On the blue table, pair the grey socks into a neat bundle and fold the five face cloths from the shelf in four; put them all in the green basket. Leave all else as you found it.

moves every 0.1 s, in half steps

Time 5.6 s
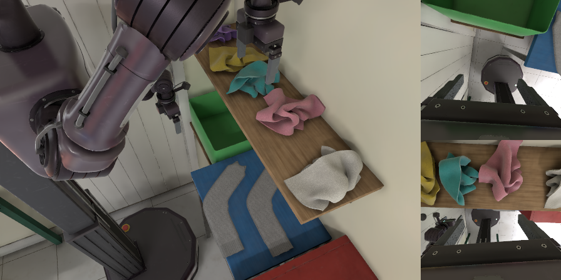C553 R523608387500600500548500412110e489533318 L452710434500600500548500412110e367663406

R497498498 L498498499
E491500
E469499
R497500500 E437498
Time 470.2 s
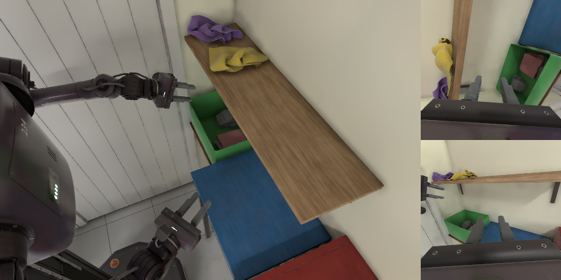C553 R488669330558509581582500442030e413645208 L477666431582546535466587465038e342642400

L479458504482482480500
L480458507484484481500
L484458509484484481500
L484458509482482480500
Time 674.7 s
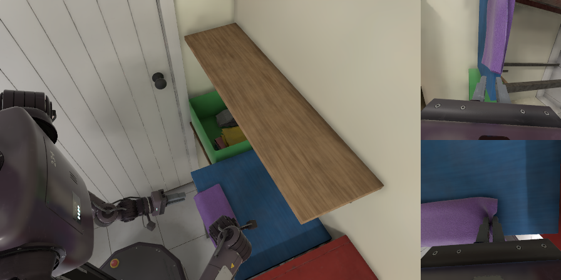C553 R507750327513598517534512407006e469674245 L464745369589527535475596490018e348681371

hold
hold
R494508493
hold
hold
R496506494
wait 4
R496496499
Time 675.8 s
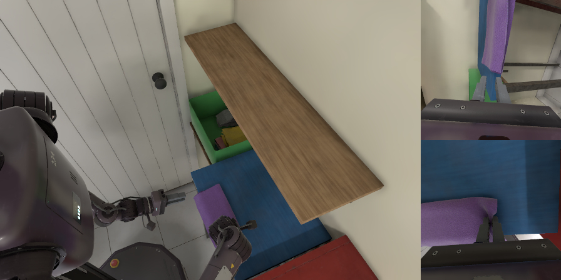C553 R507750327513598517534511407006e469674245 L464745369589527535475596490018e348681371

R494490500
R491480505
R491470512499502502500
R491466516
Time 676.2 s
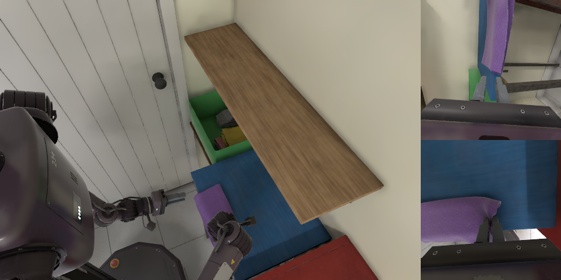C553 R506745328512598516533511406006e469674246 L464745369589527535475596490018e348681371

R491468518
R491470518498500499500
R491472518
R490474520
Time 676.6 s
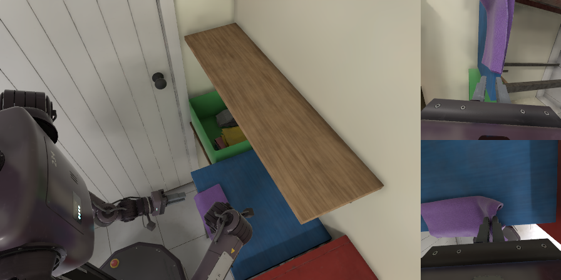C553 R504739333512598515533510406006e470675251 L464745369589527535475596490018e348681371

R490474524
R490476526499500497500
R487478527e516490526
R486478529e524482525
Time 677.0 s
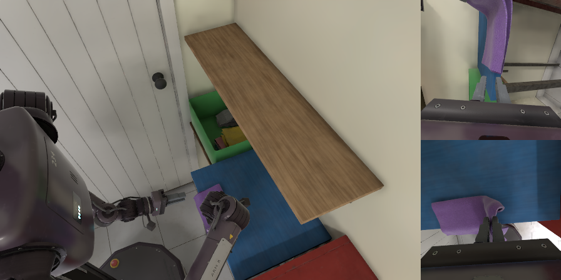C553 R502734339514598515533510406006e472674256 L464745369589527535475596490018e348681371

R488480530e526478526
R487484527e524478525
R488486525e523478524
R490488520e518482520
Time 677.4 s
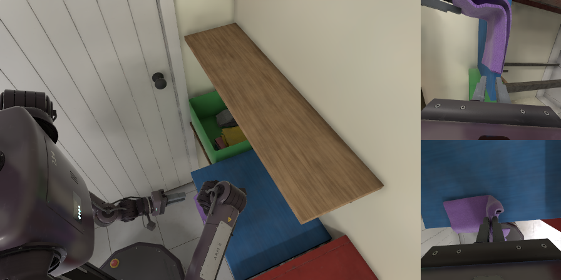C553 R500730345514598515533509406006e477669261 L464745369589527535475596490018e348681371

R492492514499500497500e514486514
hold
hold
hold
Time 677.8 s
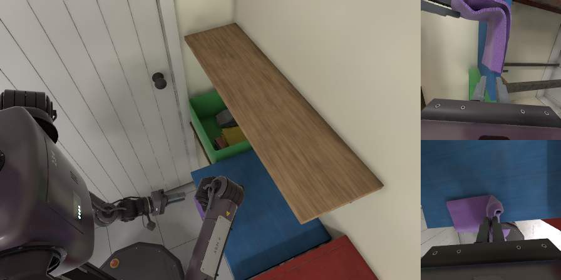C553 R499730346515598514534509406006e479667263 L464745369589527535475596490018e348681371

hold
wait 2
R500500494
R503500488502500501500e509492488
R507502481e513488479
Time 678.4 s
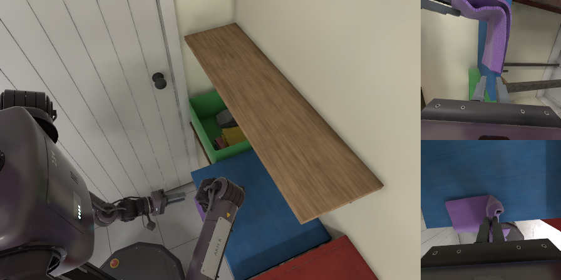C553 R499730345514598515534509406006e479667262 L464745369589527535475596490018e348681371

R510506476501500503500e512488477
R508508475e508490475
R507508477501500503500e508490475
R507508477e508490475
